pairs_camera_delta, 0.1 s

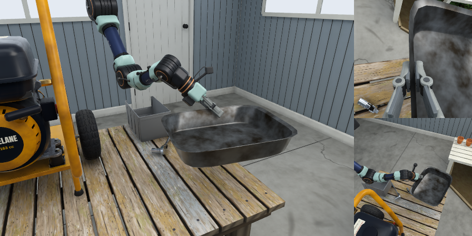R 144 -20 894, 75 62 21, 22 5 -97, 6. Base. Camera 563, -1 -91 -41

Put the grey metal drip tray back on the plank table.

position x=-1 y=-1 z=+0 rotation rx=-1.0 ry=+0.0 rz=+0.0 grip=-6 | base forward=+20 left=+5 turn_left=+0.0
